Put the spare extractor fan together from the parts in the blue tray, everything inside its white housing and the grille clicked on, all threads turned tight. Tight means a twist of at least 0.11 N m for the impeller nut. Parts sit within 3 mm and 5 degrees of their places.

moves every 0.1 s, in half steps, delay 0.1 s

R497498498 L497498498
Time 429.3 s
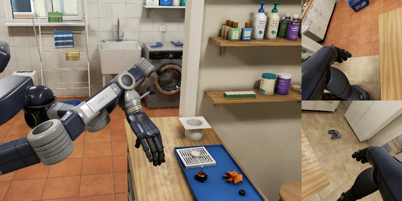C520 R502621460502600501566500425096t515488623i521606624m504606625r487607622l472604602e439589417 L483624559504600499563497422096t515512623i521394624m504394625r487393622l472396602e454596477

Re503510502
Re510524504
Re511534505
Re510536506
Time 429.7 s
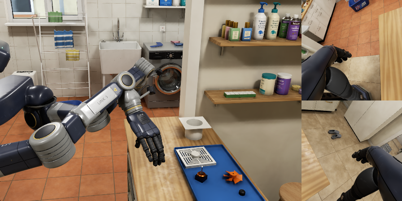C520 R502621460502600502566500425096t515488623i521606624m504606625r487607622l472604602e439591417 L483624559504600499563497422096t515512623i521394624m504394625r487393622l472396602e454596477

Re510536511
hold
Re504514505
hold
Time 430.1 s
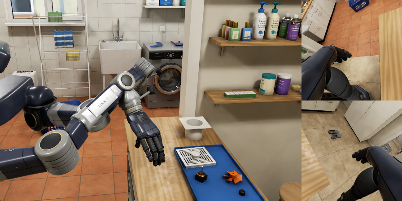C520 R502621460501600501566500425096t515488623i521606624m504606625r487607622l472604602e441597419 L483624559504600499563497422096t515512623i521394624m504394625r487393622l472396602e454596477

hold
hold
hold
B501501502
B503505507
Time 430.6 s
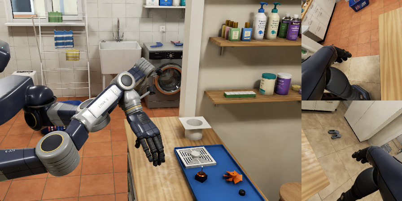C520 R502621460501600501566500425096t515488623i521606624m504606625r487607622l472604602e442598419 L483624559504600499563497422096t515512623i521394624m504394625r487393622l472396602e454596477

B507510516
B511516525
B514522533
B517527541
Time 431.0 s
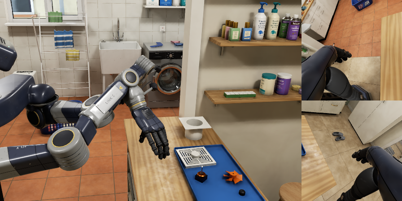C520 R507621471502600502571500429096t515488623i521606624m504606625r487607622l472604602e448598426 L482624570504600500567497426096t515512623i521394624m504394625r487393622l472396602e458596484

B521532549
B523536556
B525540561
B527544566
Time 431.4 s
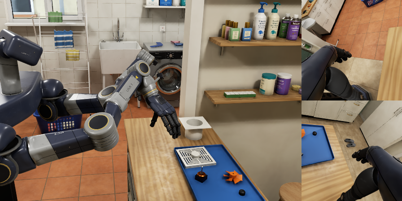C520 R518621508501600502581500442096t515488623i521606624m504606625r487607622l472604602e465598451 L478624600504600500578497438096t515512623i521394624m504394625r487393622l472396602e467596510

B529547571
B530550575
L496500502 B530552578
B531553579
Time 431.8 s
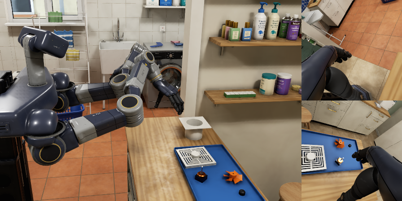C520 R523621560501600502592500461096t515488623i521606624m504606625r487607622l472604602e484598492 L463624642504600501590497457096t515512623i521394624m504394625r487393622l472396602e472596550

B531552579
B531552579
B531551578
B530550575
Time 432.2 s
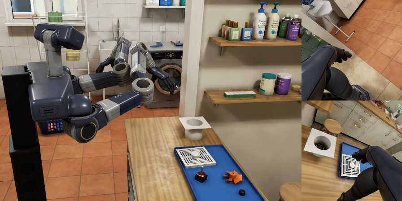C520 R515621618500600502599500485096t515488623i521606624m504606625r487607622l472604602e493598541 L436624682504600502598497480096t515512623i521394624m504394625r487393622l472396602e468596595

B529548571
B527544567
B525541563
B523537557
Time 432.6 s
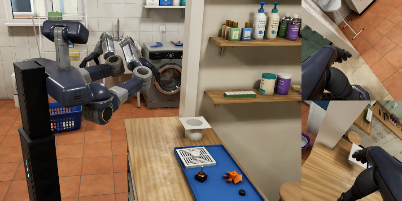C520 R496621666500600502600500507096t515488623i521606624m504606625r487607622l472604602e492598587 L405625711503600502600497502096t515512623i521394624m504394625r487393622l472396602e455596633

R500498493 B520532549
B517527542
B515522534
B512517526
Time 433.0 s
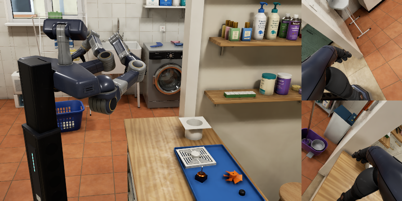C520 R477621694500600502598500522096t515488623i521606624m504606625r487607622l472604602e484598619 L381624726503600503599497517096t515512623i521394624m504394625r487393622l472396602e440596658

B508511518
B504505509
hold
hold
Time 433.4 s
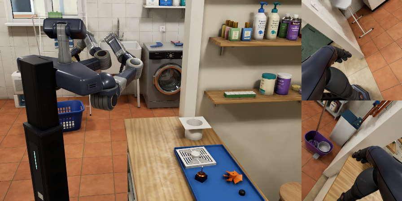C520 R471621703500600502597500526096t515488623i521606624m504606625r487607622l472604602e480598630 L373624730503600503598497521096t515512623i521394624m504394625r487393622l472396602e434596667

hold
hold
hold
hold
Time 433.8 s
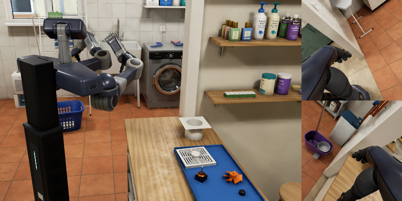C520 R471621702499600502597500526096t515488623i521606624m504606625r487607622l472604602e480598630 L374624730502600503598497521096t515512623i521394624m504394625r487393622l472396602e434596667

hold
hold
hold
Ri499500500m500491500r500498500
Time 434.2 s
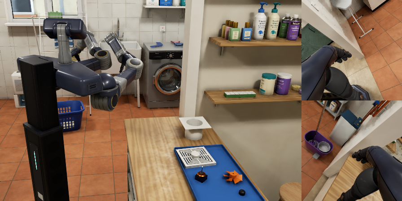C520 R471621702499600502597500526096t515488623i521606624m504606625r487607622l472604602e480598630 L373624730502600503598497521096t515512623i521394624m504394625r487393622l472396602e434596667

Ri497500500m500470494r500475500l501490505
Ri495500500m501447474r501445484l504460505
Ri495500500m502448453r502440459l507438484
Rm502469456r503460446l506447457
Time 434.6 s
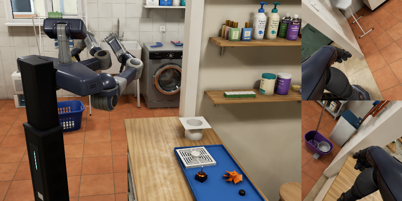C520 R471621702499600502597500526081t515488623i517605624m505563611r488566615l474579610e480598630 L373624730502600503598497521096t515512623i521394624m504394625r487393622l472396602e434596667

Rm501490474r501486461l503474455
Rr501498483l500497472
Rm500499498r500500495l500500493
Rl501500498
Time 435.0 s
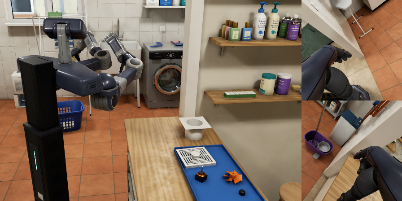C520 R471621702499600502597500526072t515488623i515605624m506544575r490540568l478539562e480598630 L373624730502600503598497521096t515512623i521394624m504394625r487393622l472396602e434596667

Rl501500498
hold
hold
Rl500500499
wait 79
R518506471498500499500t500505502i500490502 L527488510501500503500t500495501i500504501m500505500r500505500l500503502
R539514447497498498500t500512502i500483502e568504465 L557480522502502508500t500489501i500512501m500512500r500512500l500509505
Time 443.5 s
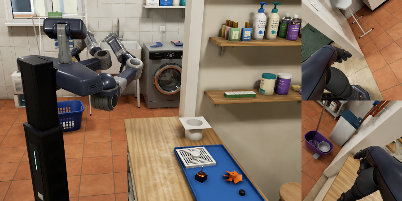C520 R471621702499600502597500526072t515488623i515605624m506543574r490540566l479539560e480598630 L373624730502600503598497521096t515512623i521394624m504394625r487393622l472396602e434596667

R554520430496496500500t500511501i500484501e583490449 L582478520504508519500t500489501i500512501m500512500r500512500
R561522420493496500500t500512500i500489500e582486439 L600480511506516532500t500487500i500512500m500512500r500512500l501509504
R561522416489494498500t500509500i500496500e575486431 L609488501511528543500t500488500i500511500m500512500r500512500l501510503
R560520417489494498500t500511500i500495500e566472423 L608496491516538549500t500488500i500511500m500512500r500512500l501509502
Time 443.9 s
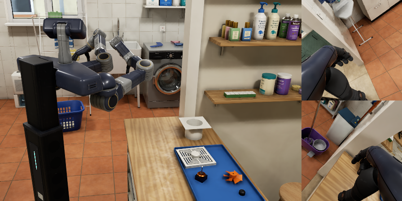C520 R482626688501600499596500528050t515500625i515588625m506543574r490540566l479539560e497598619 L390620735488599506598511515078t515500624i521408626m504407625r488406622l472405607e438601663

R560520417489494498500t500505500i500496500e558466416 L604504479523546550500t500488500i500506500m500504500r500507500l500507501
R561522416488494497500t500503500i500496500e553480417 L598510470526550548500t500497500m500502500r500502500l500504500
R559524415488494497500t500503500e551502421 L592514464529552544500t500491500i500505500m500503500r500501500
R560524417488494497500t500507500i500492500m500500499r500500499l500500499e546510420 L589516462533554540500t501478496i500514498m500509499
